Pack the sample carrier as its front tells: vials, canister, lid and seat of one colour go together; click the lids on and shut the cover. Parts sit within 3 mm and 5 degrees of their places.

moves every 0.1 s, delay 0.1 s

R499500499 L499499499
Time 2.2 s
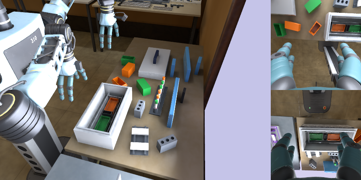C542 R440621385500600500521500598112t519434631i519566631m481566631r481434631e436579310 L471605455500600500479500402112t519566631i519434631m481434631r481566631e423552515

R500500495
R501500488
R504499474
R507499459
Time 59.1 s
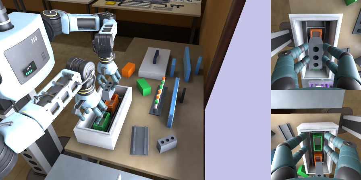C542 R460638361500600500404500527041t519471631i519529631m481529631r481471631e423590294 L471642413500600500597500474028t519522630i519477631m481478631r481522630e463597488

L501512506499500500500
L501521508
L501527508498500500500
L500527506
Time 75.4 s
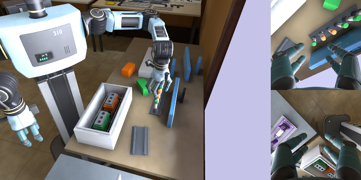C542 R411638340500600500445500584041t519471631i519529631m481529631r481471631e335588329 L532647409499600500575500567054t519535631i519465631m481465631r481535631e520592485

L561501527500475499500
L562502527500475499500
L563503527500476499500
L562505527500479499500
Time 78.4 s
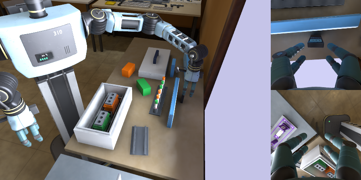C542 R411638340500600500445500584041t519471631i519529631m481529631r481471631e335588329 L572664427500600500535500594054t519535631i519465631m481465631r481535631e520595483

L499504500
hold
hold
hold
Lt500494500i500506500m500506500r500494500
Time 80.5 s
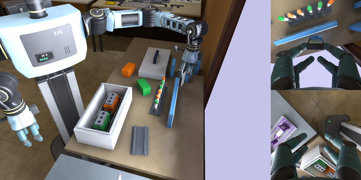C542 R411638340500600500445500584041t519471631i519529631m481529631r481471631e335589329 L563632424501600499558500581035t519525631i519474631m481488628r481512628e520589487

L440458482500524501500r500503501
L436466480500524501500t500492498i500514496m500502499r500498499
L432474479500524501500t500490498i500516496m500504499r500496499
L429481478500525501500m500505498
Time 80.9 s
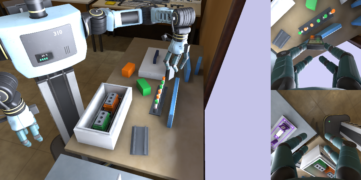C542 R411638340500600500445500584041t519471631i519529631m481529631r481471631e335589329 L545619418501600499577499564035t519525631i519474631m481485629r481515629e519586488

L427487478500525501500m500503499r500497499
L427492478501525501500t500491498i500515496m500501500r500499500e507499480
L426497477501524501500t500493498i500513497m500497501r500502500e508500474
L426500477500524501500t500494498i500511497m500495501r500504501e509499468
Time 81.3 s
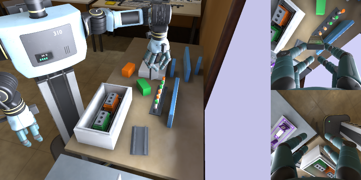C542 R411638340500600500445500584041t519471631i519529631m481529631r481471631e335589329 L522615411502600499591499541035t519525631i519474631m481488628r481512628e521586484

L426503477500524501500t500495499i500509498m500494502r500506502
L426505478500525502500t500494499i500510498m500497501r500504501
L426508478500525502500t500491498i500514496m500503499r500498499e506499452
L427511478500524502500t500489497i500517495m500507497r500493497e503498448
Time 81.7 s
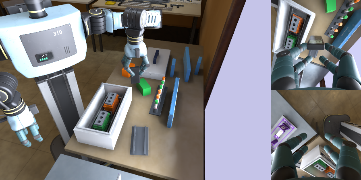C542 R411638339500600500445500584041t519471631i519529631m481529631r481471631e335589329 L499616403501600500599499515035t519525631i519474631m481483629r481517629e523586473

L429517479500524501500r500493498e499498445
L431524480500524501500m500503499r500496499e496497445
L437534482500521501500t500491498i500516496r500500501e494502450
L446542485500518501500i500515496m500498501r500502501e491509455
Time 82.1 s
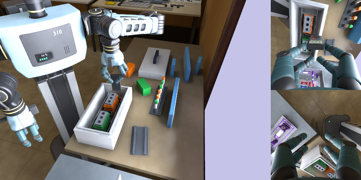C542 R411638339500600500445500584041t519471631i519529631m481529631r481471631e335588329 L478622396501600500599499489035t519525631i519474631m481489627r481511627e523586456

L462543490500512501500t500492498i500513496m500497501r500503501
R500499501 L477537495499507501500t500493498i500512497m500496501r500504501
L489524498t500494499i500511498m500496502r500504501
L495512500499502501500t500493499i500512497m500498501
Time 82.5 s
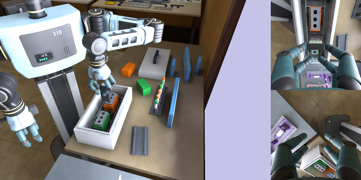C542 R411638339500600500445500584041t519471631i519529631m481529631r481471631e335589329 L466634392501600500597499477035t519525631i519474631m481486628r481514628e521589444

Lt500491498i500514496m500501500r500499499
Li500515496m500503499r500497499
L499500501i500514496m500502499r500498499
Lt500492498
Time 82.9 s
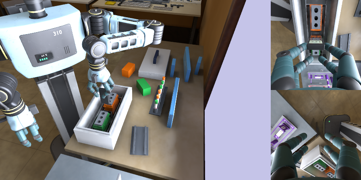C542 R411638339500600500445500584041t519471631i519529631m481529631r481471631e335589329 L465636392500600499597500475035t519525631i519474631m481486628r481514628e521590444

Li500513497m500499500r500501501
Lt500493498i500512497r500502501
L500500502m500498501
L501500502
hold
Lt500491498i500515496m500502499r500498499
Lm500503499r500497499
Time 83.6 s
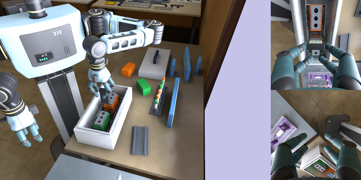C542 R411638339500600500445500584041t519471631i519529631m481529631r481471631e335589329 L466636392500600499597500475035t519525631i519474631m481485629r481515629e521590444

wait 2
L499505501m500500499r500499500
L499511501t500492498i500514496m500499500r500501500
L499522500501499501500i500513497m500498501r500502501
L500531500m500498501r500503501
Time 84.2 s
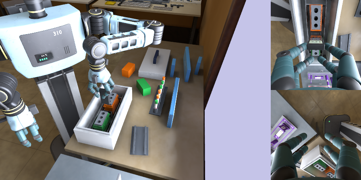C542 R411638339500600500445500584041t519471631i519529631m481529631r481471631e335589329 L465638392500600499597500475035t519525631i519474631m481488627r481512628e521591444

L500534500r500501500
L500533501
L500527501
L499523501t500491498i500515496m500501500r500499500
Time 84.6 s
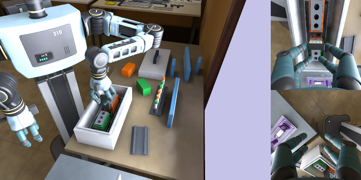C542 R411638339500600500445500584041t519471631i519529631m481529631r481471631e335589329 L466648392499600501597501476035t519525631i519474631m481486628r481514628e521596445

L499522501
L499524501r500499500
L500522501
L500517501t500492498i500514496
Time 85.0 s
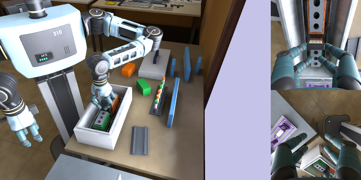C542 R411638339500600500445500584041t519471631i519529631m481529631r481471631e335589329 L465656392499600500597501476035t519525631i519474631m481487628r481513628e520599445

L500510501m500499500r500501500
Lt500493498i500513496r500502500
Li500512497
Li500513497
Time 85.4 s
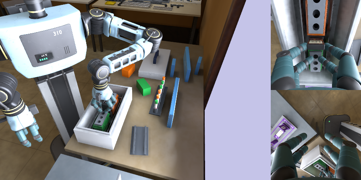C542 R411638339500600500445500584041t519471631i519529631m481529631r481471631e335589329 L466660392499600500597501476035t519525631i519474631m481487628r481513628e520601446

Lt500490498i500515496m500502499r500497499
Lt500488497i500518494m500505498r500495498
Lt500491498i500514496m500504499
Lt500497499i500505499m500500501r500501500
Lt500502500i500499500m500496501r500505501
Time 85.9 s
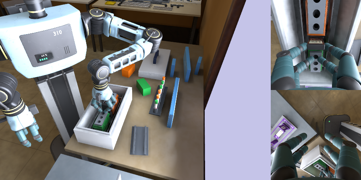C542 R411638339500600500445500584041t519471631i519529631m481529631r481471631e335589329 L465660392499600500597501476035t519525631i519474631m481489627r481511627e520601446

Lt500504500i500497500m500493501r500507502
Lt500505500i500495500m500492501r500508502
Lt500509500i500491500m500484502r500515502
Lt500505500i500495500m500485502r500515502
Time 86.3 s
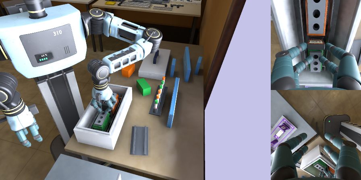C542 R411638339500600500445500584041t519471631i519529631m481529631r481471631e335589329 L465660392499600500597501476041t519529631i519471631m481484628r481517628e520601446

Lt500502500i500498500m500487502r500512502
Lr500507501
Lm500496501r500504501
hold
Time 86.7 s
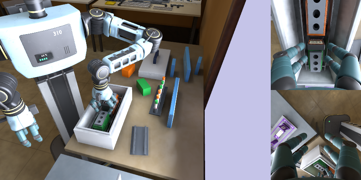C542 R411638339500600500445500584041t519471631i519529631m481529631r481471631e335589329 L465660392499600500597501476051t519533631i519467631m481469631r481530630e520601446

hold
L500498501m500499500
L500492501
L501484501
L504473502
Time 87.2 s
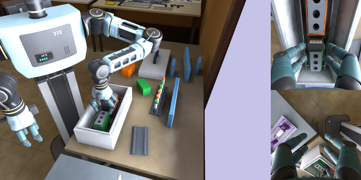C542 R411638339500600500445500584041t519471631i519529631m481529631r481471631e335589329 L466659392499600500597501476050t519533631i519467631m481467631r481532631e520601446

L512465503500501500500
L529465506
L546472509500502500500e510480539
L559483511e509481548
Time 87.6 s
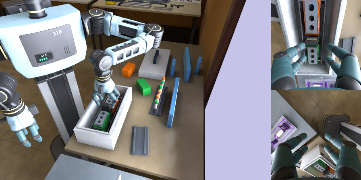C542 R411638339500600500445500584041t519471631i519529631m481529631r481471631e335589329 L471649393499600500597501476050t519533631i519467631m481467631r481532631e521597449

L566491513500502500500e505486550
L569496513500502499500
L570498513500502499500
L570500513500502499500
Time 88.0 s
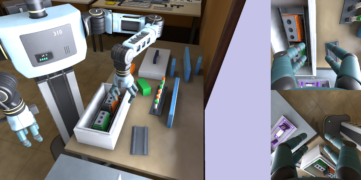C542 R411638339500600500445500584041t519471631i519529631m481529631r481471631e335589329 L492646396499600500596501473050t519533631i519467631m481467631r481532631e524592464

L570502513500502499500
L570504513500502499500
L566506512500502498500
L554509510
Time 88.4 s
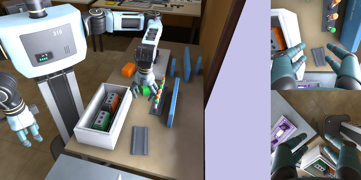C542 R411638339500600500445500584041t519471631i519529631m481529631r481471631e335588329 L514647400499600500596501471050t519533631i519467631m481467631r481532631e523590475

L538510507
L522508505
hold
hold
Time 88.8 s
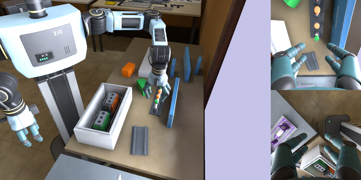C542 R411638339500600500445500584041t519471631i519529631m481529631r481471631e335588329 L526649402500600500595500470050t519533631i519467631m481467631r481532631e522591479

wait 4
L499499500
L498499499
hold
hold
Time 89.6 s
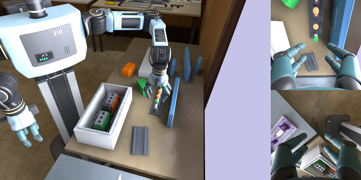C542 R411638339500600500445500584041t519471631i519529631m481529631r481471631e335588329 L527650402500600500595500470050t519533631i519467631m481467631r481532631e522591479

hold
hold
L500504501t500489500i500511500m500510500r500490500
L500509501t500496499i500507499m500507499r500493499
L500519501t500496500i500504500m500504500r500496500
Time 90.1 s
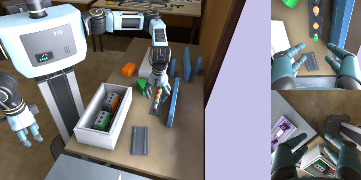C542 R411638339500600500445500584041t519471631i519529631m481529631r481471631e335588329 L527650402500600500595500470047t519531631i519468631m481468631r481531631e522591478

L499527501500501501500t500496500i500505500m500505500r500495500
L499531501t500493499i500509498m500509498r500491498
L499530501t500496500i500504500m500504500r500496500
L499524501t500496499i500507498m500507498r500493498
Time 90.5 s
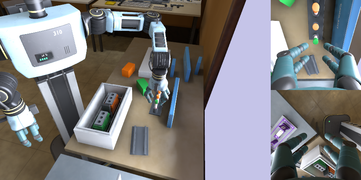C542 R411638339500600500445500584041t519471631i519529631m481529631r481471631e335588329 L527657402499600500595501470032t519524631i519476631m481476631r481523631e522593478

L499518501t500491498i500514496m500514496r500486496
L499511501t500500501i500498501m500499501r500502501
Li500495502m500495502
hold
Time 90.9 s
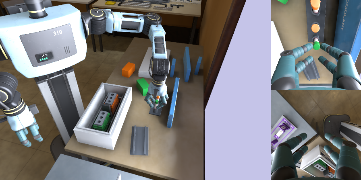C542 R411638339500600500445500584041t519471631i519529631m481529631r481471631e335588329 L527664402499600500595501469015t519517630i519486628m481486628r481514628e522595477

hold
Lt500501500
hold
hold
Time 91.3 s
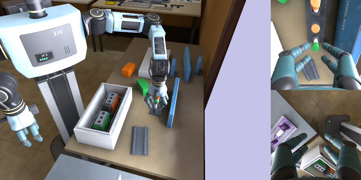C542 R411638339500600500445500584041t519471631i519529631m481529631r481471631e335588329 L527665402499600500595501469028t519522631i519478631m481478631r481522631e522595477

hold
hold
hold
hold
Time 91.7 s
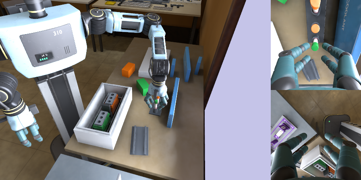C542 R411638339500600500445500584041t519471631i519529631m481529631r481471631e335588329 L527665402499600500595501469028t519522631i519478631m481478631r481522631e522595477

hold
hold
hold
hold
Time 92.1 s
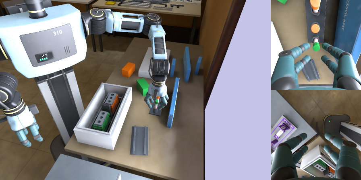C542 R411638339500600500445500584041t519471631i519529631m481529631r481471631e335588329 L527665402499600500595501469028t519522631i519478631m481478631r481522631e522595477

Lt500494500i500506500m500506500r500494500
Lt500498499i500503499m500503499r500498499
Lt500494499i500508498m500509498r500492498
Lt500495500i500505500m500505500r500495500
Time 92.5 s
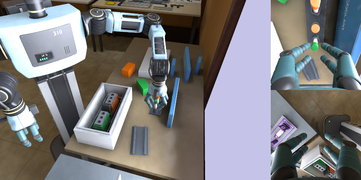C542 R411638339500600500445500584041t519471631i519529631m481529631r481471631e335588329 L527665402499600500595501469022t519519631i519481631m481481631r481519631e522595477

Lt500496501i500503501r500497501
Lt500496501i500503501m500503501r500498501
Lt500499500i500499500m500503500r500496500
Lt500496498i500506498m500505498r500495498
